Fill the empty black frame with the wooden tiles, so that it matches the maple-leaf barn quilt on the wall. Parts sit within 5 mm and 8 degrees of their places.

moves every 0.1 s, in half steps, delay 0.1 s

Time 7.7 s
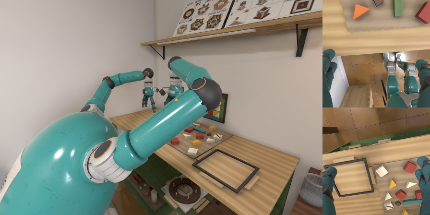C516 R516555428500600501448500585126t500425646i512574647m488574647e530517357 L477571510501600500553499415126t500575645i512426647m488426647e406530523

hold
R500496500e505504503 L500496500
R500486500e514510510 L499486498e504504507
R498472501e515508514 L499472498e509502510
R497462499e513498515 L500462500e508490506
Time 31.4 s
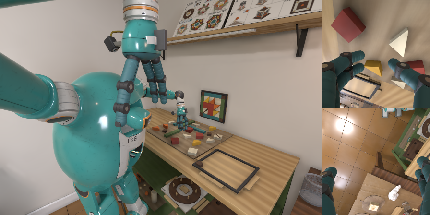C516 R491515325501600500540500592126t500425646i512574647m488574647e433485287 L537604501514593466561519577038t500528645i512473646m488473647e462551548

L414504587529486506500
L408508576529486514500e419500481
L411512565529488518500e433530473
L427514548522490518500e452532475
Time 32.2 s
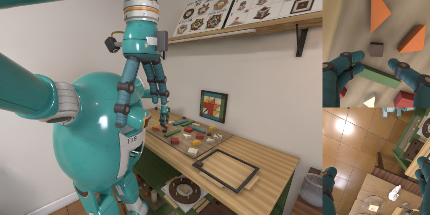C516 R491515325501600500540500592126t500425646i512574647m488574647e434485287 L506608527500600500547500588038t500528645i512473646m488473647e431551542

L498502501
hold
hold
L503524497
L507548496502498499500
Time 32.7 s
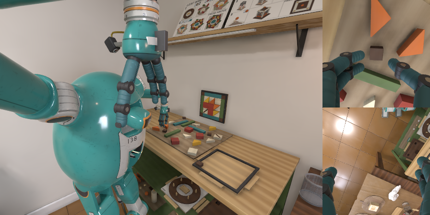C516 R491515325501600500540500592126t500425646i512574647m488574647e434485287 L506609527500600500547500588038t500528645i512473646m488473647e432552542

L505548496
L501538497m500501500
L500526500t500497499i500503499m500503499
L500516500t500498500i500502500m500502500
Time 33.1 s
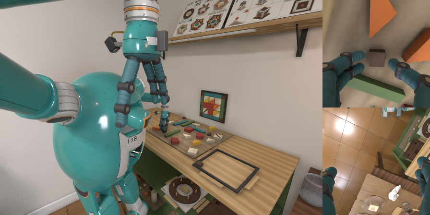C516 R491515325501600500540500592126t500425646i512574647m488574647e434485287 L506619527500600501547499588038t500528645i512473646m488473647e432556540

L500508500t500497500i500502500m500503500
L500502500t500494499i500505499m500505499
Lt500500501i500500501m500501500
Lt500498500i500503500m500504500
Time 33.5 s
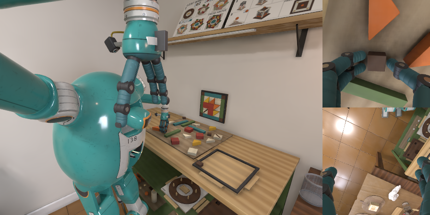C516 R491515325501600500540500592126t500425646i512574647m488574647e434485287 L506620527500600501547499588032t500525645i512476646m488476646e432556540

Lt500497501i500503501m500504501
Li500505500
Lt500501500i500505500m500505500
Lt500498499i500502499m500502499
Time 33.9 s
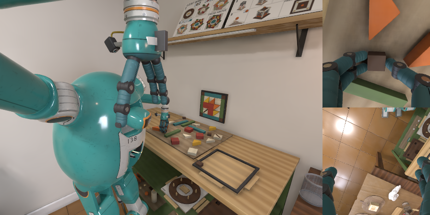C516 R491515325501600500540500592126t500425646i512574647m488574647e434485287 L506620527500600501547499588027t500523646i512478647m488479647e432556540

Lt500493497i500504498m500505498
Lt500488497i500505498m500506498
Lt500489497i500506498m500506498
L500498500m500507498
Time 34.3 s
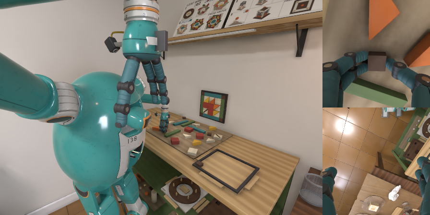C516 R491515325501600500540500592126t500425646i512574647m488574647e434485287 L506620527500600501547499588025t500522645i512480646m488480647e432556540

L500488500i500507498
L500476500
L500466500
L500458500
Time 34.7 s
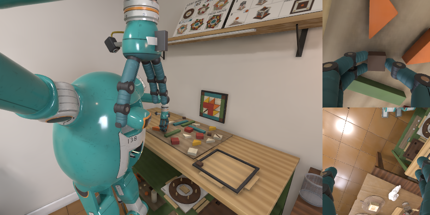C516 R491515325501600500540500592126t500425646i512574647m488574647e434485287 L506618527500600501547499588025t500522645i512480646m488480647e432555540

L500460500
L500470500
L500484500
hold
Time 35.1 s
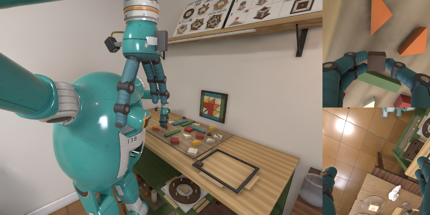C516 R491515325501600500540500592126t500425646i512574647m488574647e434485287 L506609527500600501547499588025t500522645i512480646m488480647e432551542

hold
hold
L516498499498502501500
L537494497498504501500
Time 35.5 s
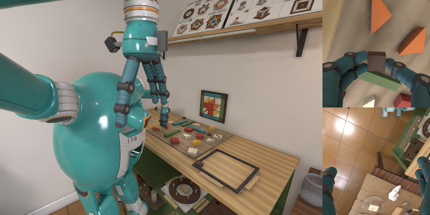C516 R491515325501600500540500592126t500425646i512574647m488574647e434485287 L508609527500600501547499588025t500522645i512480646m488480647e434551542

L561490494499506503500
L581490485499508503500
L594490477499508503500
L599492467496508501500
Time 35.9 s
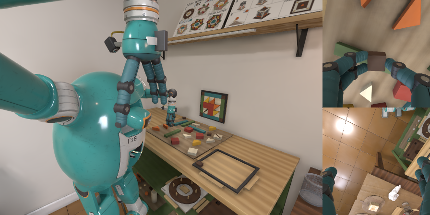C516 R491515325501600500540500592126t500425646i512574647m488574647e434485287 L524606523498600500552501586025t500522645i512480646m488480647e454552547

L600494459496510501500
L599496448497510503500
L596498439499508503500
L594500431498508501500
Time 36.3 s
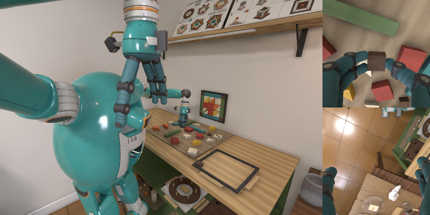C516 R491515325501600500540500592126t500425646i512574647m488574647e434485287 L543605514496600498557504582025t500522645i512480646m488480647e474552547

L591500422496510501500
L587500410496510501500
L584502401496510501500e607526440
L578502394496510501500e599538428
